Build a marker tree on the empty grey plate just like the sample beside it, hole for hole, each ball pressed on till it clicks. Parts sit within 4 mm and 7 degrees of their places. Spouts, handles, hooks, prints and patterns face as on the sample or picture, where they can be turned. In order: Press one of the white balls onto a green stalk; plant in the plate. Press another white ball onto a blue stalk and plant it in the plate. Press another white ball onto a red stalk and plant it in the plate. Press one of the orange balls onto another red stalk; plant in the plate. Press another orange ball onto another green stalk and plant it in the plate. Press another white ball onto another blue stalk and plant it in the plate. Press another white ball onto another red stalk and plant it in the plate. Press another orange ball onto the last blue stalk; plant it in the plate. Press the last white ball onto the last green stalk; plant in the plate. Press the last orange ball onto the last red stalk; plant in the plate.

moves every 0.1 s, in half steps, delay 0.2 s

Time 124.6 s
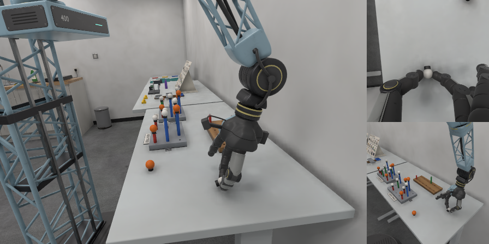C519 R522582371471596502506500600019t500478676i530617664m500520678r470614666e480420368

R494490500502510470500i500498501
R494488502502508470500
R494490500503508472500
R492492500503510472500
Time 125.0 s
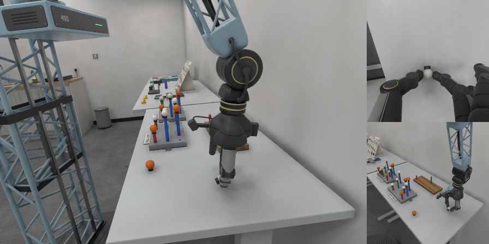C519 R521580371491599505512496599019t500478676i530612667m500520678r470611667e474411363

R492492502501510473500
R492492502500508471500
R492492502500508471500
R490494501498510471500
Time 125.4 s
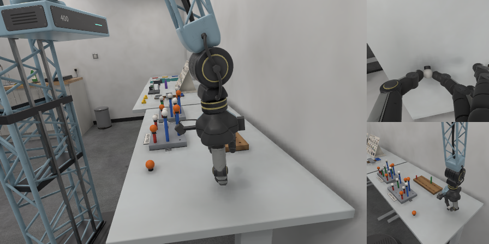C519 R520578371511599506518492598019t500478676i530610668m500520678r470610668e471402363

R492494502499510473500i500499501m500493498r500499501
R495494504497510472500
R492494500496508472500i500498501r500498501
R491496498497508472500
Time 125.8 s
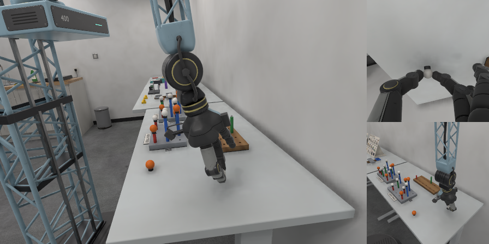C519 R519577371532595504523488597019t500478676i530610668m500520678r470610668e479397374

R492500500496510472500
R490504501495510472500
R490506503495510472500
R493508504494508471500
